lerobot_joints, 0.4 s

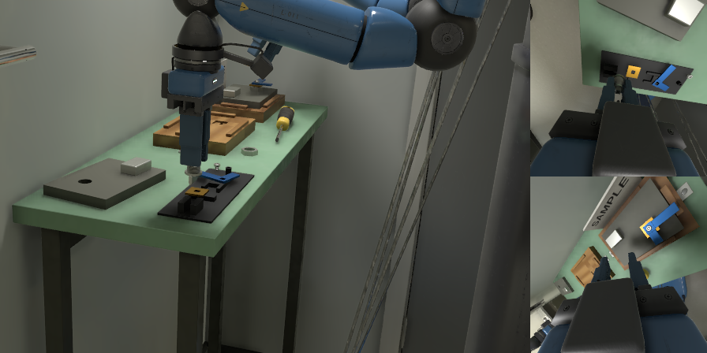R joints 42 -11 118 25 -92 7, 391 -369 135, 45 16 -88, -59 -68 -43, 35. L joints 5 -1 104 0 -103 -15, 430 244 82, 0 0 -100, -17 -98 0, 17. Torso joints 820. Base. Camera 275 1188 376, 5 -95 -32, -99 -8 6
{"right_j1.pos": 41.9, "right_j2.pos": -10.9, "right_j3.pos": 118.4, "right_j4.pos": 24.8, "right_j5.pos": -92.4, "right_j6.pos": 6.7, "right_grip.pos": 37, "left_j1.pos": 4.6, "left_j2.pos": -0.7, "left_j3.pos": 103.6, "left_j4.pos": 0.2, "left_j5.pos": -102.7, "left_j6.pos": -14.6, "left_grip.pos": 18, "t1.pos": 819.5, "forward.pos": 0.0, "left.pos": 0.0, "turn_left.pos": 0.0}

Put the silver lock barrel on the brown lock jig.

{"right_j1.pos": 41.9, "right_j2.pos": -10.9, "right_j3.pos": 118.4, "right_j4.pos": 24.8, "right_j5.pos": -92.4, "right_j6.pos": 6.7, "right_grip.pos": 37, "left_j1.pos": -11.1, "left_j2.pos": 1.2, "left_j3.pos": 103.5, "left_j4.pos": 0.3, "left_j5.pos": -104.4, "left_j6.pos": 1.2, "left_grip.pos": 10, "t1.pos": 819.6, "forward.pos": 0.0, "left.pos": 0.1, "turn_left.pos": 0.0}
